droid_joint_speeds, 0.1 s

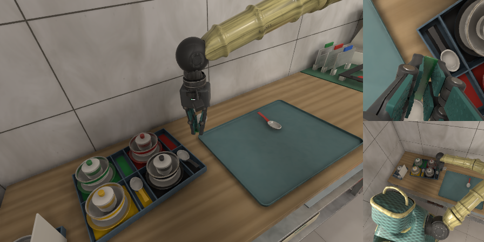R joints 117 41 60 113 105 72 -65, 678 -142 172, 0 0 -100, 78 63 0, 12. Torso joints 674. Base. Camera 299 162 559, 68 -43 -59, -60 -79 -11

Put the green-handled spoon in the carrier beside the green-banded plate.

[-0.14, -0.31, 0.17, -0.34, 0.14, 0.02, -0.72, 1.00, 0.000, 0.000, 0.000, 0.00]
